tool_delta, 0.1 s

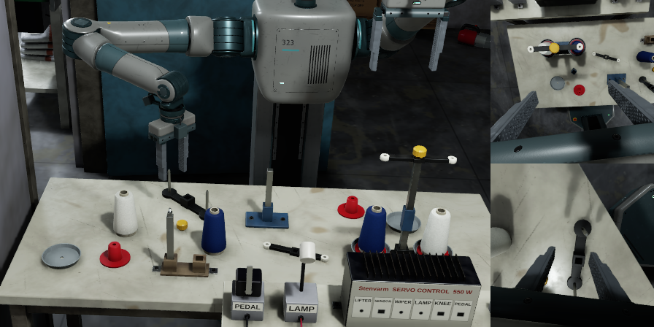R -162 1062 1766, 0 100 0, 70 0 71, 62. L 384 631 1554, 0 100 0, -100 0 -9, 128. Base. Camera 1169, 2 50 86, 100 -4 0

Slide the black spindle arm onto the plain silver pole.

R483510487500499498500 L500500500 B500500500
